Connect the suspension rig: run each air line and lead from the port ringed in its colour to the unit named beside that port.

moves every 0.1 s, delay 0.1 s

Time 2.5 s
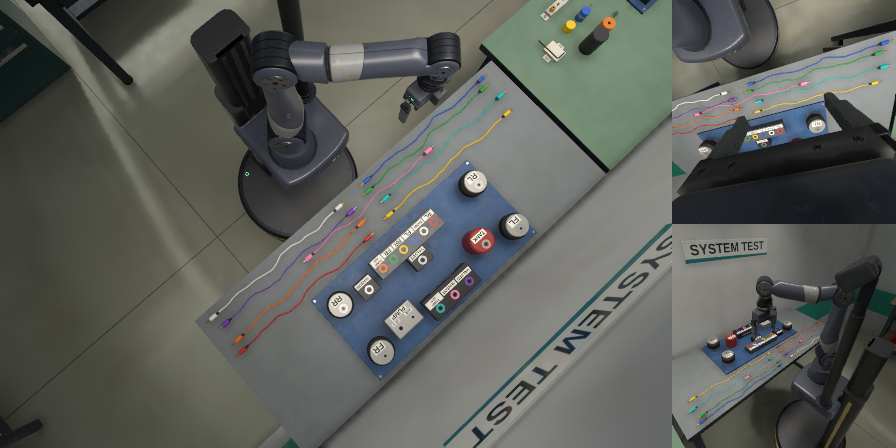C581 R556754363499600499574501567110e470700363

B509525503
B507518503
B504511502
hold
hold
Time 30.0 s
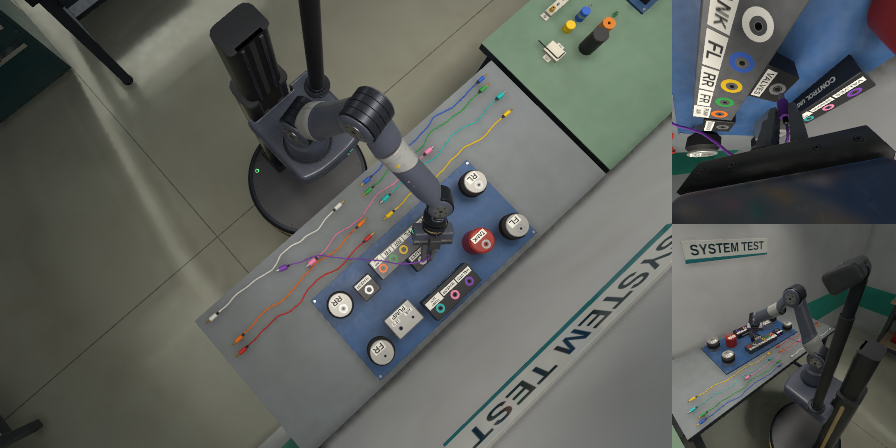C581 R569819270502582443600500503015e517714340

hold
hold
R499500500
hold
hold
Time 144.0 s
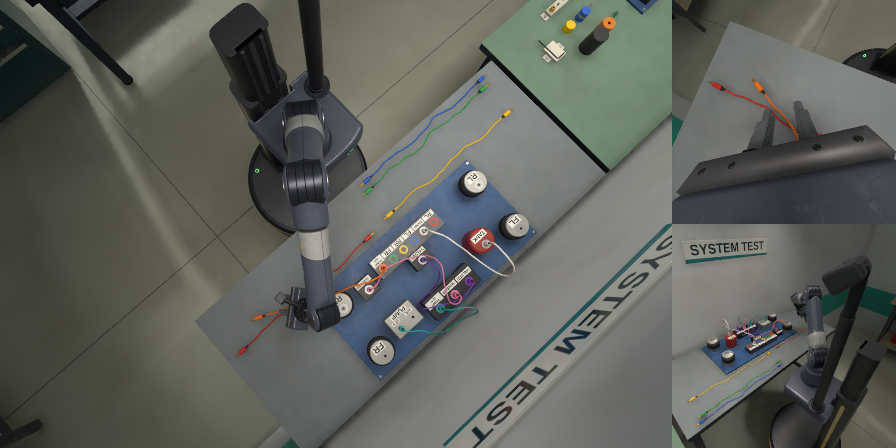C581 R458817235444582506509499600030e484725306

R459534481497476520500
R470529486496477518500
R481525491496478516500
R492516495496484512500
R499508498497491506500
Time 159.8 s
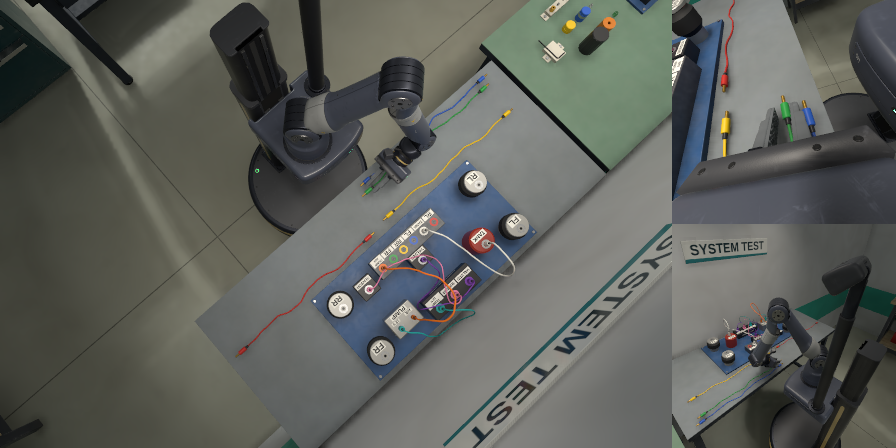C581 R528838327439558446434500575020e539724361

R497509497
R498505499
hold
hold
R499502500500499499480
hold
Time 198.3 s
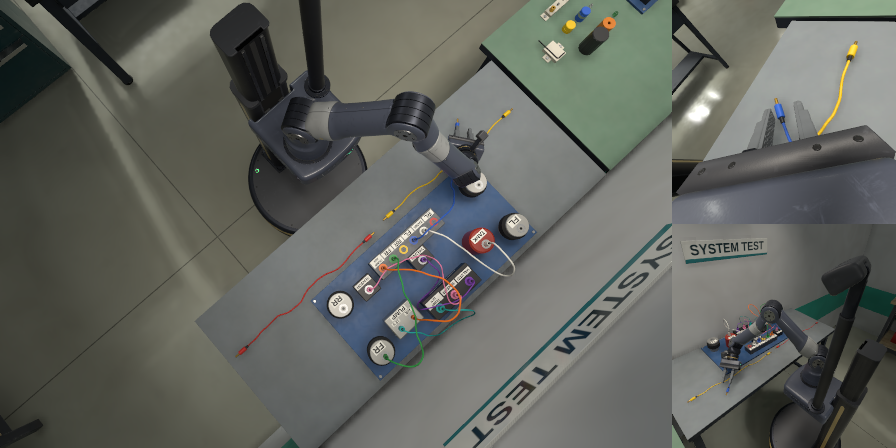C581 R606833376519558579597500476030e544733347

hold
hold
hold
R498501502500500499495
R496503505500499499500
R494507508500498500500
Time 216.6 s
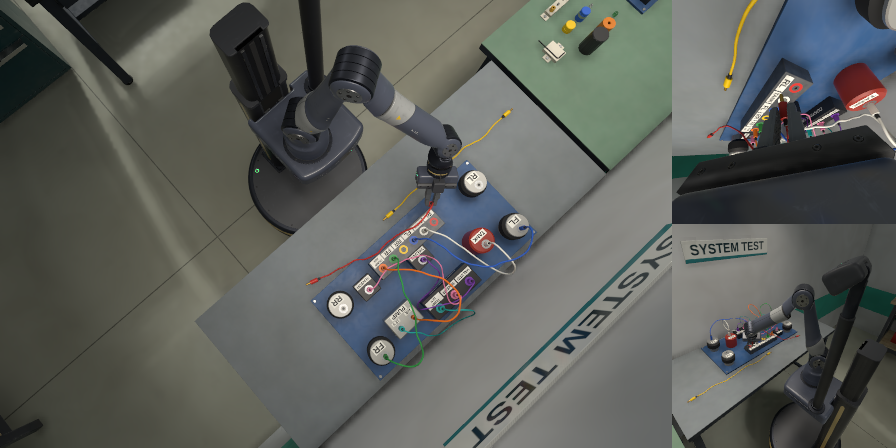C581 R573813307500583445600500500012e511707359

R512517478
R504515489
R500509496
R499504499
R498502499
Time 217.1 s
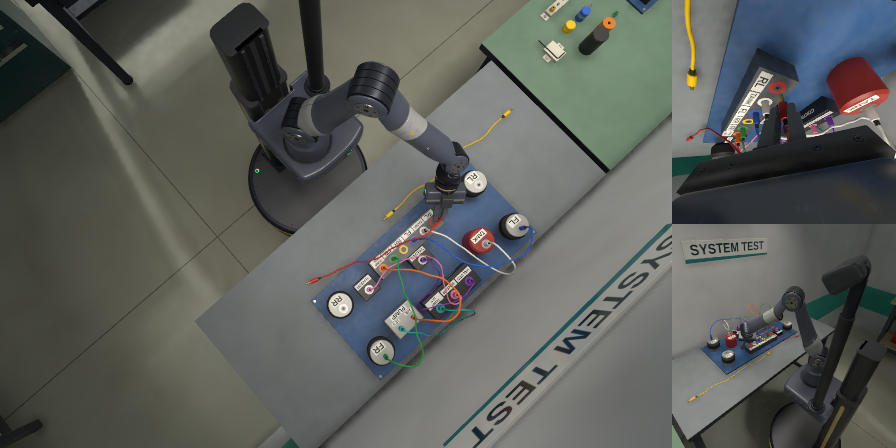C581 R579819299501582443600500501012e521712353

R498501499
R498501500
hold
R499500500
hold
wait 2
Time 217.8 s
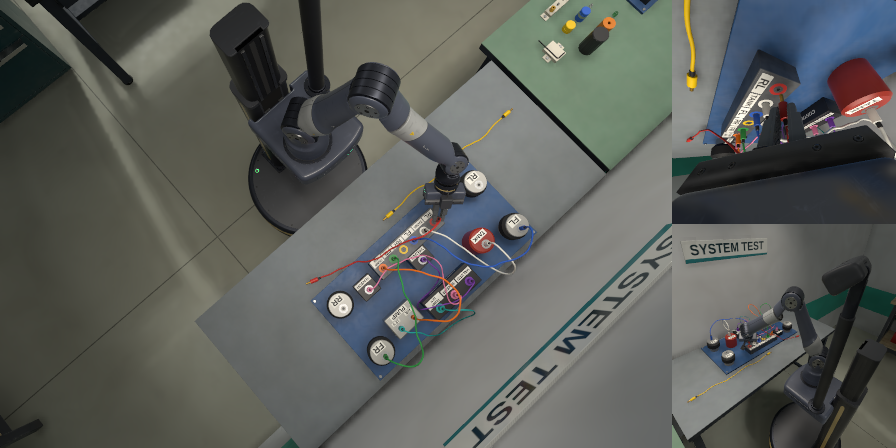C581 R579820299501582443600500501012e521712353

hold
hold
R498499499
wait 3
R498502500
R497505499
R497506499
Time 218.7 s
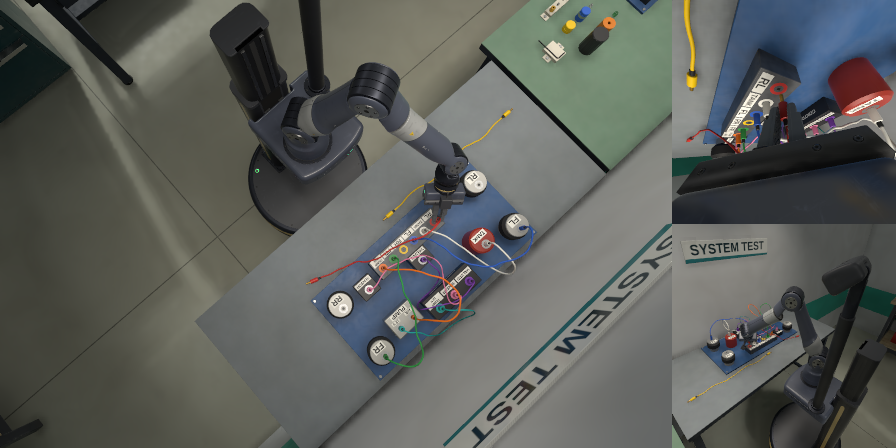C581 R578820299501582443600500501012e521712353

R498505499
R499505500
R499506500
R499505500
R499506499
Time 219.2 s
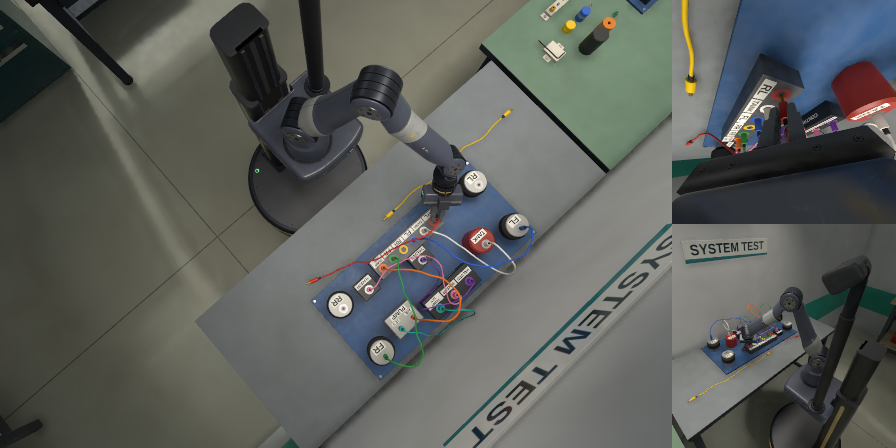C581 R578824299501582443600500501012e523714352

R498504499
hold
hold
R499509499
R499514499501500501500
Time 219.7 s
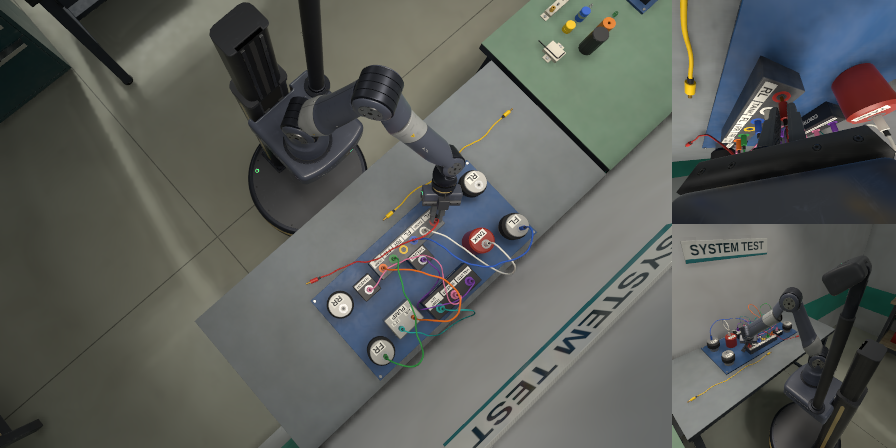C581 R578824299501582443600499501012e524714352

R499516499502500501500
R499517499503500500500
R499518499
R498518498
R498515499
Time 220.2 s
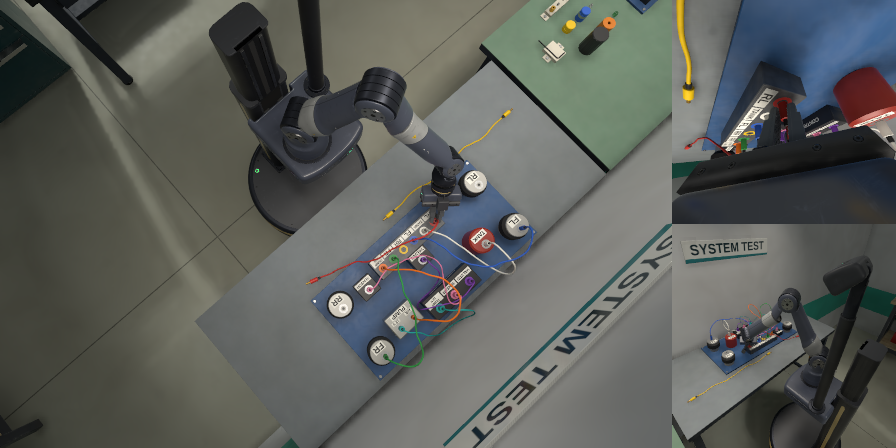C581 R578827299501582442600499501013e526715351

R498514499
R498510499
R498505499502500501500
R498501499501500501500
R498497500500500500500
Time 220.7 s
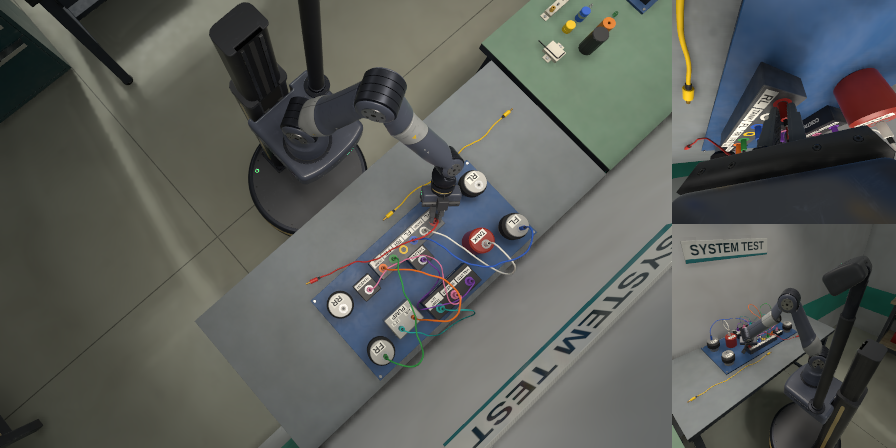C581 R578827299501582442600500501012e525715351

hold
hold
R499499500
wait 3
R498499500500500500514
hold
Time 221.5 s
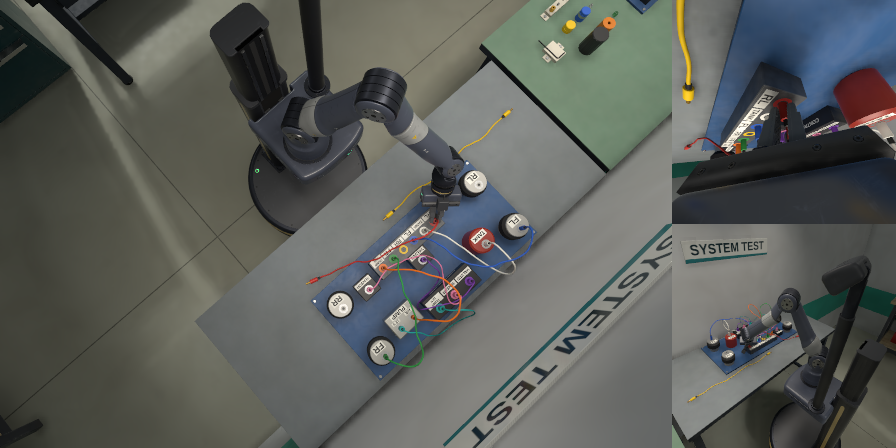C581 R578827299501582443600500501012e525715351

hold
hold
R499499500500500500504
R499493504
R499485508
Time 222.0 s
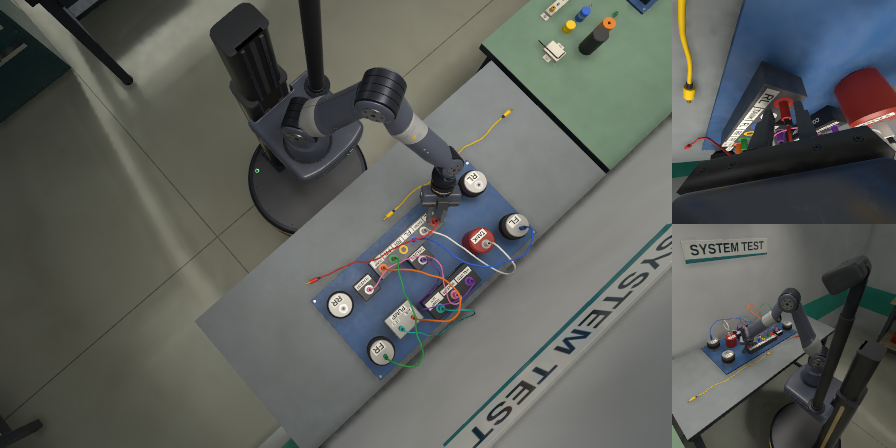C581 R578826299501582443600500501030e524714352

R499473513
R499462517
R498451517503496500500
R498444513507491501500
R492442506511485502500
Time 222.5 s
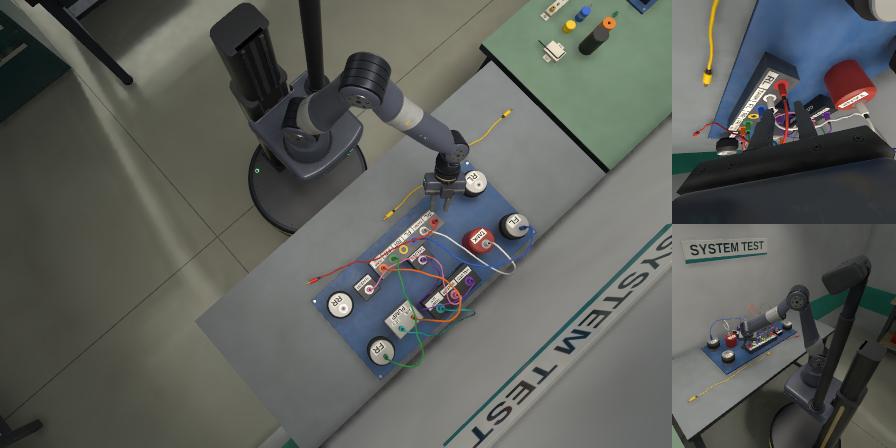C581 R578810306502583444600500504030e514708358

R483446501515480503500
R466462498517477504500
R450482498518475506500
R442500498517475508500
R440510497516475509500
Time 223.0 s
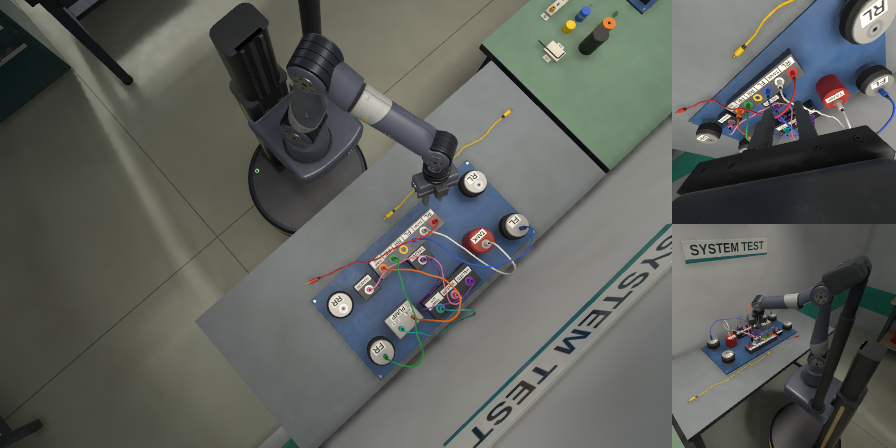C581 R564787307512595471592500539030e488701362

R441517496515475511500
R441520495514475513500
R443522491512475514500
R445523486511476515500
R446525480510475517500
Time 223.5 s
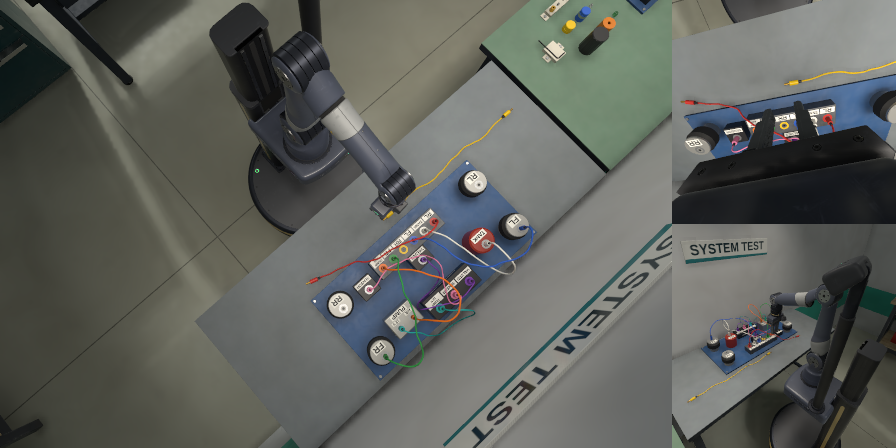C581 R533795304499600501565500576030e484700361

R448526474509475518500
R452526467507475519500
R457525461505475519500
R463525455503475520500
R469525452501476520500
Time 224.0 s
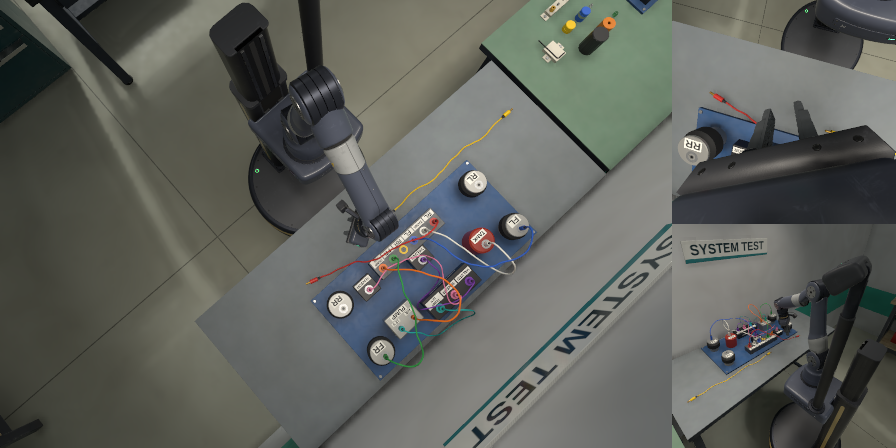C581 R507808290466594509525500597030e492704344

R471526450500475520500
R472527450498475520500
R473530453496475520500
R476532459495474519500
R481529471494476518500
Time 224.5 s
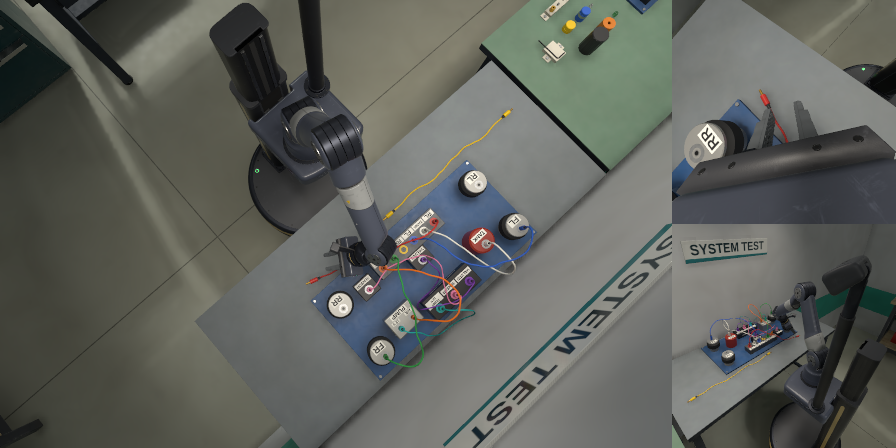C581 R490824263434574484476500597030e504718320

R486525482492477516500
R494517492494483511500
R499509497496490505500
R500504499498496502500
hold
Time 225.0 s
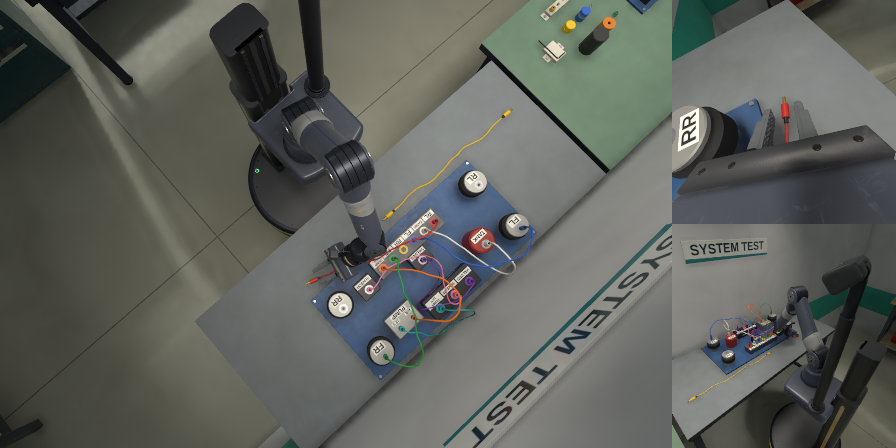C581 R485833256430558459450500586030e508724314

hold
hold
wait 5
R498502499500499500497
R496504498
R494508496500498500500
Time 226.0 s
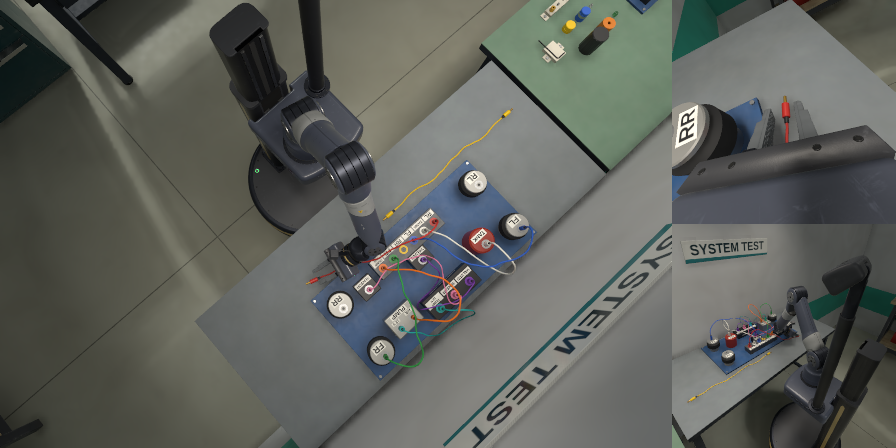C581 R485834256430557457448500585027e508725313

R494512495500497500500
R494514496500497500500
R496514497500497500500
R498509499
R499504500
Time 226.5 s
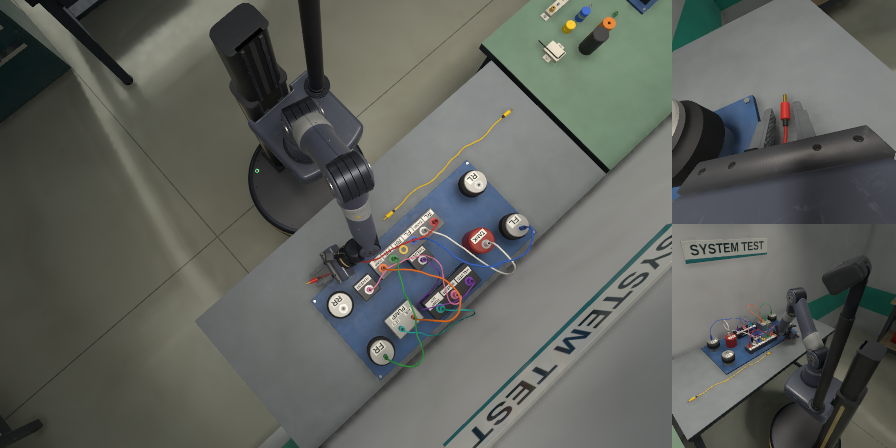C581 R483840254432557454444500583027e508728309

hold
hold
R499502501500500499473
hold
hold
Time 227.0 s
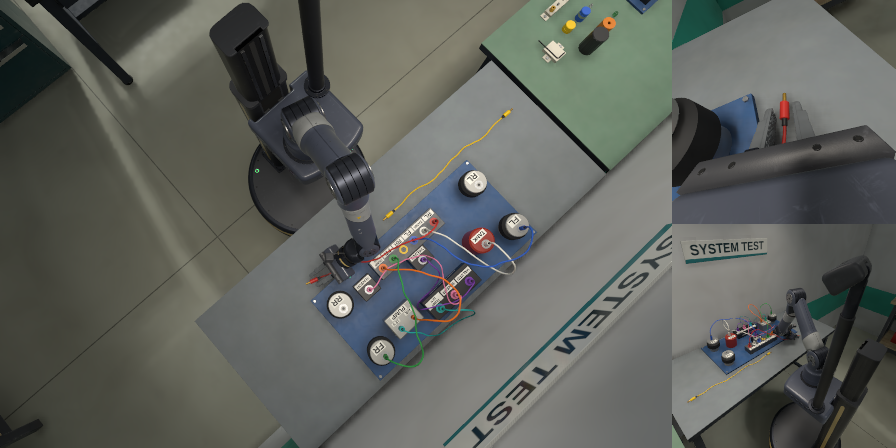C581 R482841254431557454444500583022e509729309

hold
hold
hold
hold
hold
R502494500502502496500
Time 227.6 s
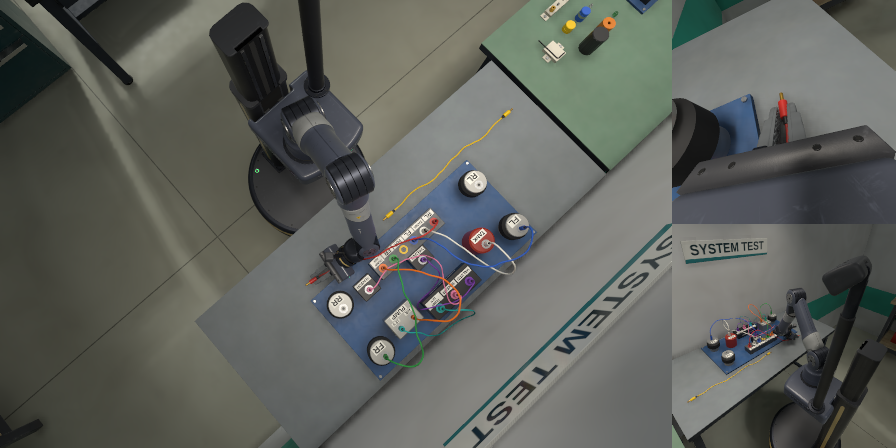C581 R482841254431557454444500583012e509729309

R505485504504505493500
R512476517506510489500
R523472531507513487500
R532473542507514485500
R537477549507514484500
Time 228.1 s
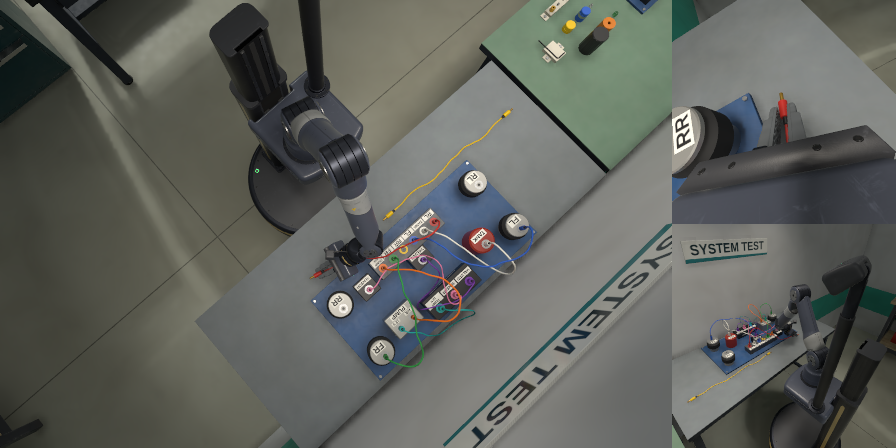C581 R490831263437572470458501591012e504716323

R539481552507515484500
R541483554506515484500
R543484553505515483500
R544484550504515483500
R548485547503515483500
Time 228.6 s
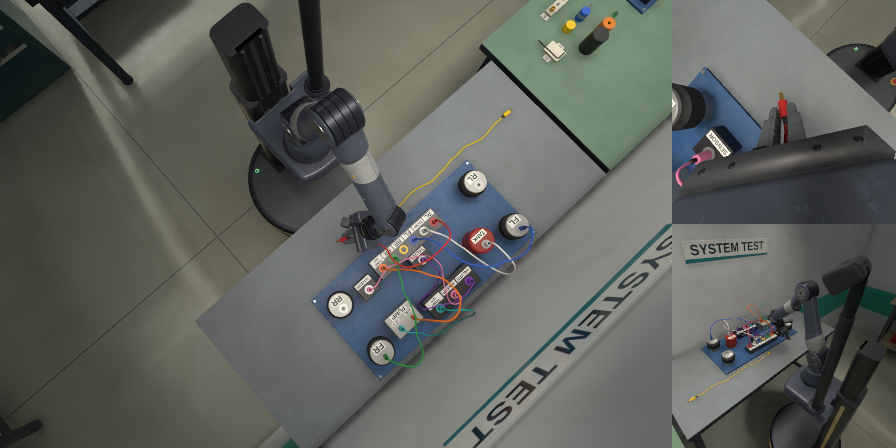C581 R512821290456590492484501599012e500707342

R551485543502515482500
R554485538501514482500
R557484535500514482500
R559485530500515483500
R561486525499515483500
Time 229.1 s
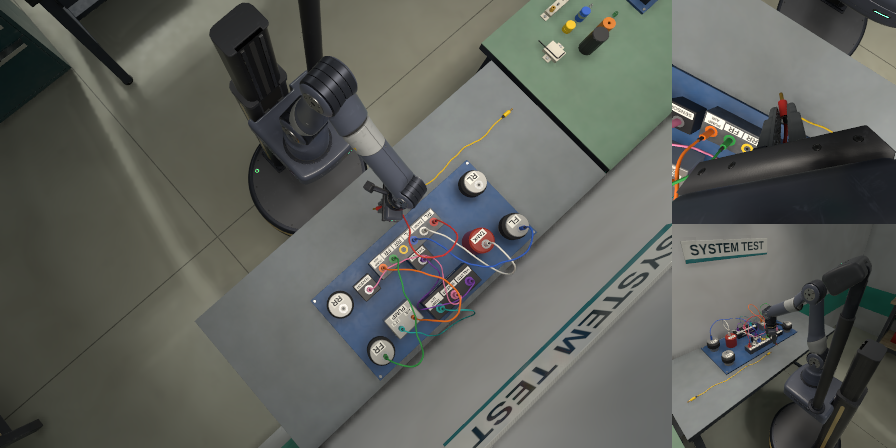C581 R537813309483599500509501600012e497703352

R562486521497514483500
R564485518496515483500
R564486514496515484500
R565488512495515484500
R566490511493515484500
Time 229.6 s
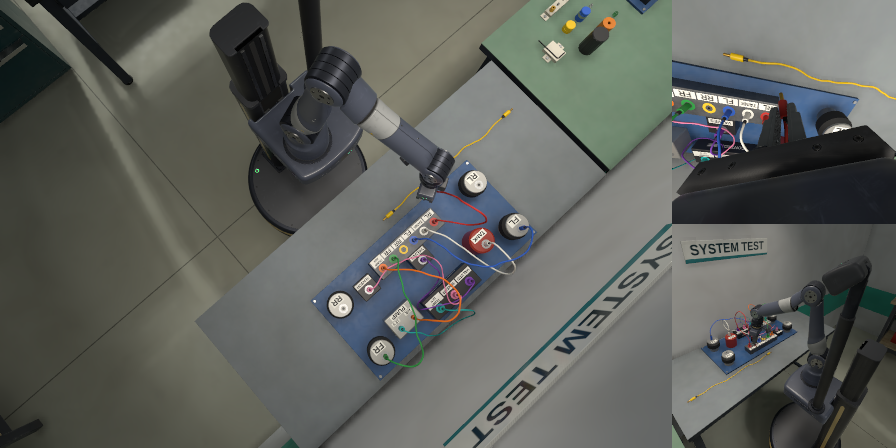C581 R571806319512599495536501593012e500703356

R565491511492514485500
R563495511491514485500
R557501510491515485500
R542509507491514486500
R525515504491512488500
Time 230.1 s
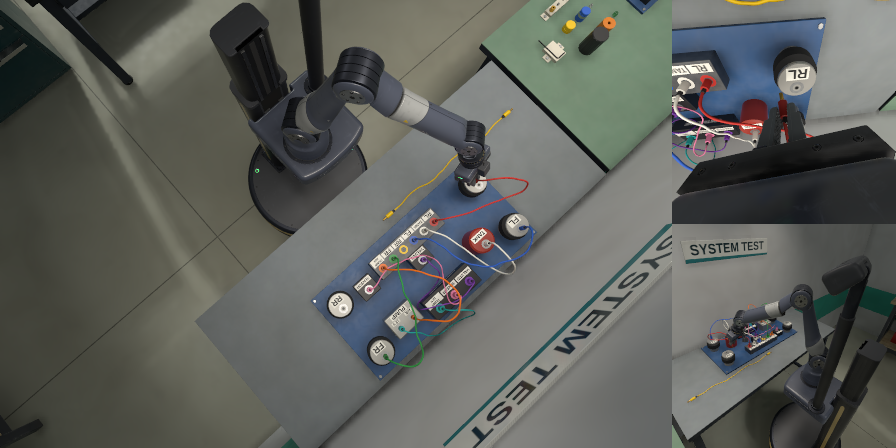C581 R608803325536589471562501578012e517709360

R511512502493508492500
R503506501497504496500
R499503500
R498503500
hold
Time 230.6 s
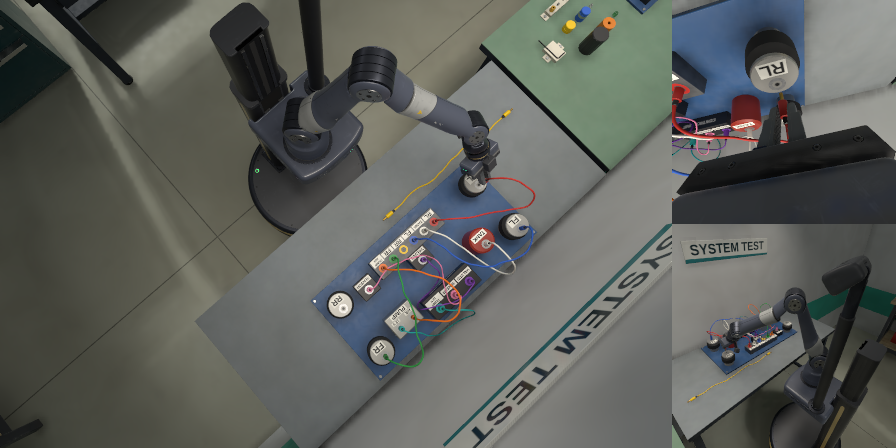C581 R612808326541582460570500572012e521711361

R499500500
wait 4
R498499499
hold
hold
hold
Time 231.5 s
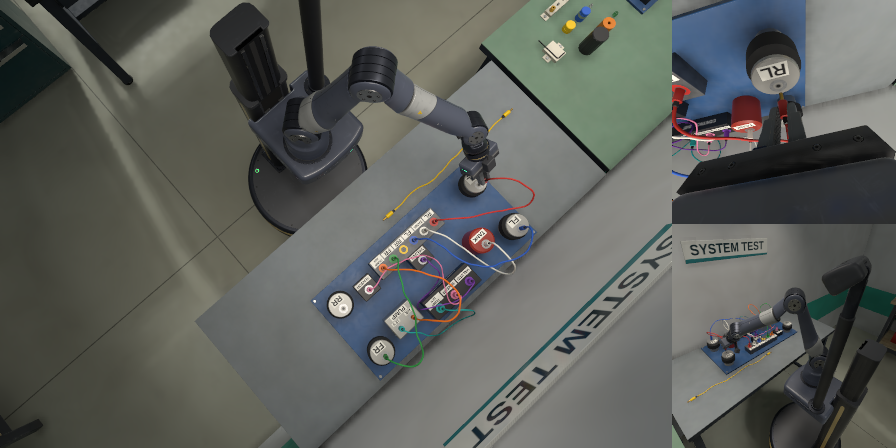C581 R612809326540582461570500572012e521711361

R498503499
R497506498
R497507498
R498507499
R499507500
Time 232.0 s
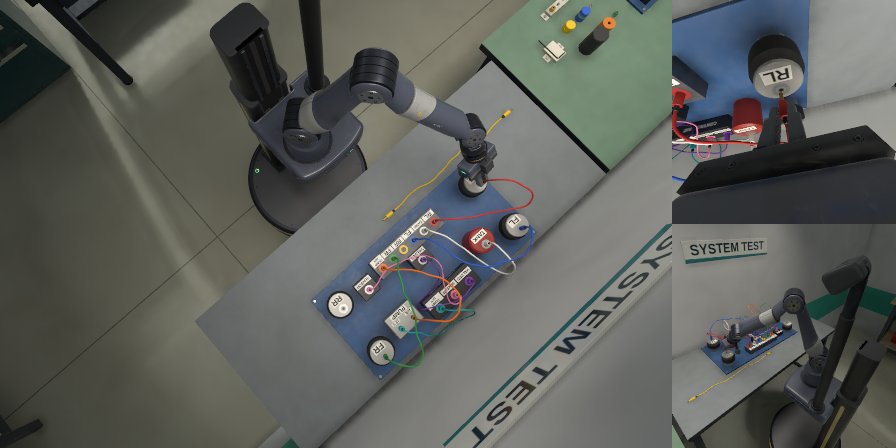C581 R612811325540583461570500572012e521711361

R499506500
R499508500500500500500
R499510500
hold
hold
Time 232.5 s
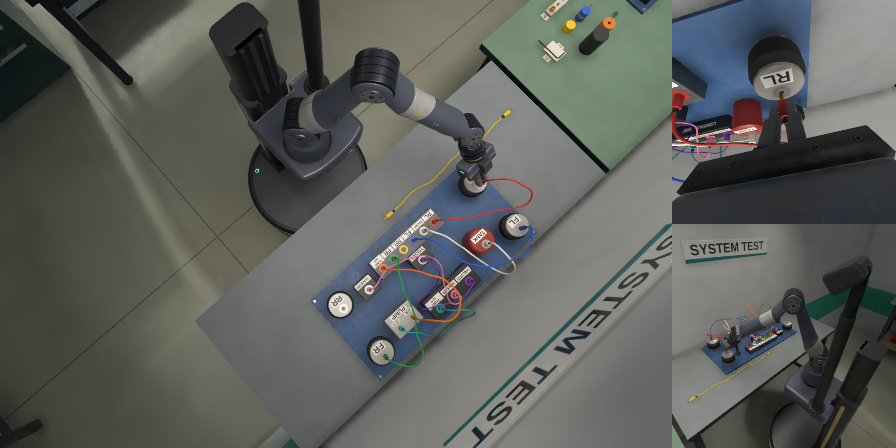C581 R612812325542581459570500572012e522712361

R499504499
R499499500
R499497501
R500496501
R500497501
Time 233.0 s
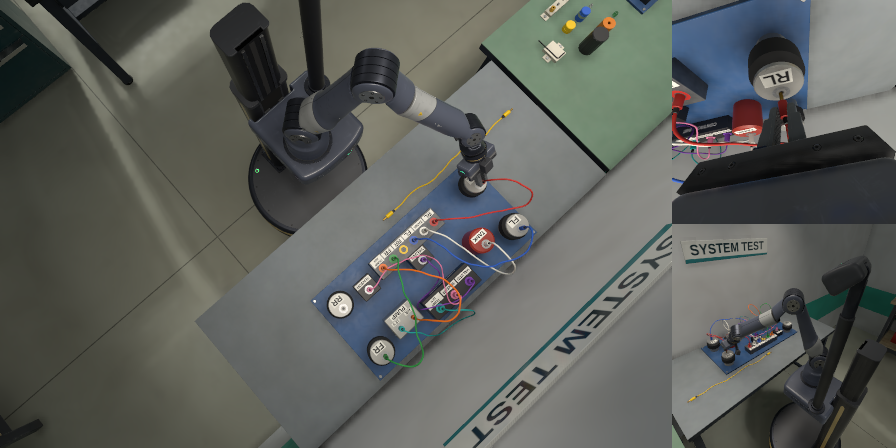C581 R612812326540582460570500572012e522712361

R499500500
R499504500
R499506500
R499506500
R499505500
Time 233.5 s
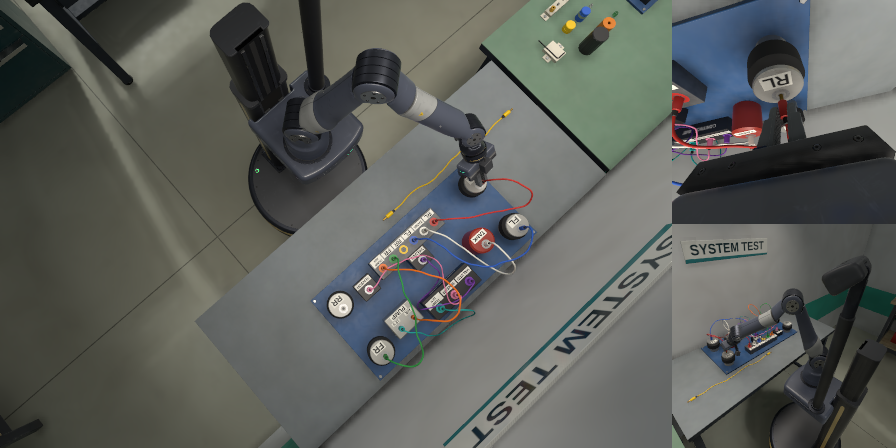C581 R612813326541582460570500572012e523712361

hold
hold
R499509499
R499514499501500501500
R499516499502500502500
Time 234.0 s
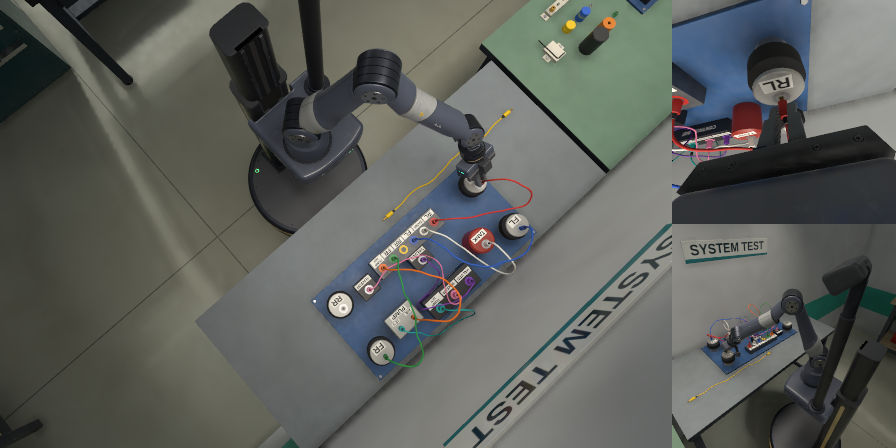C581 R612815326541582460570500572012e523712361

R499517499
R500518499502500502500
R500517499
hold
hold
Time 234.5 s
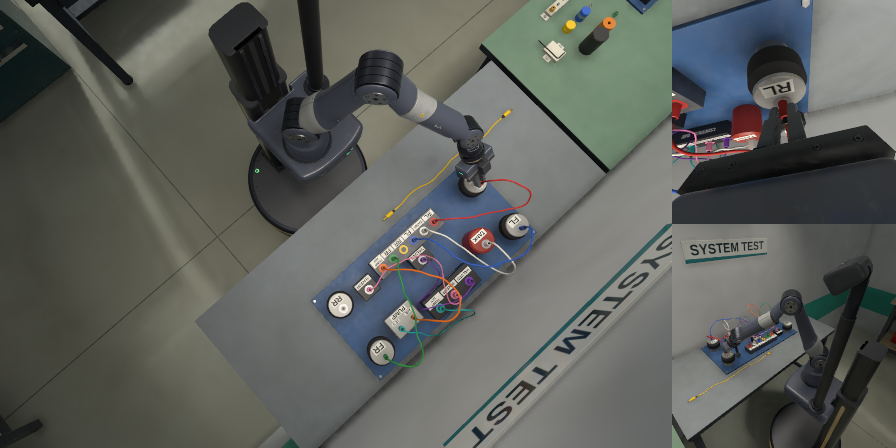C581 R612816326541582460570500572012e525713360

R499511499
R499506499501500502500
R499501500501500501500
R499497500500500500500
hold
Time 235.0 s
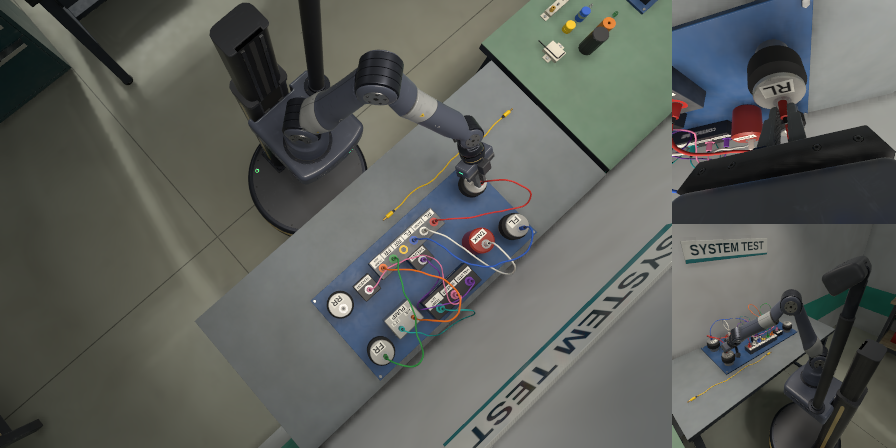C581 R612816326541582460570500572012e524713360

R499496500
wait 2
R498499500
hold
R499499500500500500500
hold
